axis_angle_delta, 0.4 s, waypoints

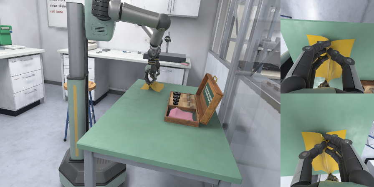R 420 64 58, 0 1 -100, -94 34 0, 0, tips 0 -11 144, 23 1 145, 0 7 147, -23 -2 146. L 484 252 57, 1 0 -100, 94 -34 1, 0, tips 0 9 144, 23 0 145, 0 -9 147, -23 1 146. Base. Camera 183 -1344 465, 11 94 -33, 99 -9 8

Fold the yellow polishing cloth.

right position: 0.1 0.0 0.7; rotation: -0.13 0.98 -0.15 0.2; gripper: 0.0; thumb: 0.0 0.8 -0.3; index: 0.0 0.0 0.0; middle: 0.0 -0.6 -0.2; ring: 0.0 -0.2 -0.1
left position: 0.0 0.0 0.7; rotation: 0.27 0.95 0.13 0.2; thumb: 0.0 -0.7 -0.4; index: 0.0 0.0 0.0; middle: 0.0 0.6 -0.2; ring: 0.0 0.2 -0.1
base: 0.0 0.0 0.0
